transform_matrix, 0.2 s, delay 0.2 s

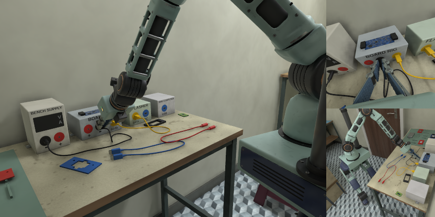R 534 410 56, 76 21 -61, 27 -96 0, 11. Camera -280 525 340, 88 -39 -28, -42 -91 -4
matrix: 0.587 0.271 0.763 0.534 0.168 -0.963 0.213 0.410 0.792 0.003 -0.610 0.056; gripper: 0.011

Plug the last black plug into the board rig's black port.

matrix: 0.573 0.270 0.774 0.545 0.163 -0.963 0.215 0.413 0.803 0.003 -0.596 0.061; gripper: 0.000
